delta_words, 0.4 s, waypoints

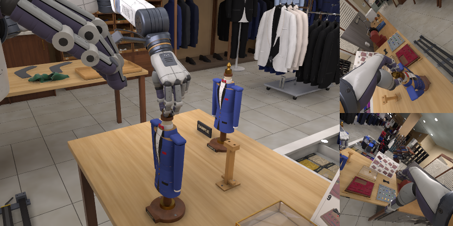R -106 92 238, 32 94 12, 88 -34 33, 96, tips 15 -12 123, 21 106 124, 4 106 125, -13 107 122, -28 104 102. L -9 289 679, 0 100 1, -47 -1 88, 16, tips 16 -31 124, 24 -61 124, 6 -63 125, -10 -41 57, -21 -41 52. Camera 1458, 0 40 92, 100 0 0

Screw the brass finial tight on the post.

R right 1t500500500 L right 2 cw 43 close 15t498489497i499503499m500505498r499498499l500499499
